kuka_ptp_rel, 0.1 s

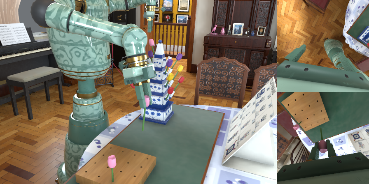R joints 67 83 -79 89 96 -74 59, 429 -588 276, 24 -17 -96, 48 87 -4, 24. L joints 97 76 -83 125 -125 122 -172, 346 340 422, 0 0 -100, 1 -100 0, 110. Torso joints 441. Base. Camera 506 -1281 568, -14 93 -34, 99 15 1

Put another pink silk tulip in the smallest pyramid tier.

R: PTP_REL {A1 1.84, A2 -1.11, A3 1.10, A4 2.15, A5 2.19, A6 -5.88, A7 2.81}
R: GRIP(20.0)
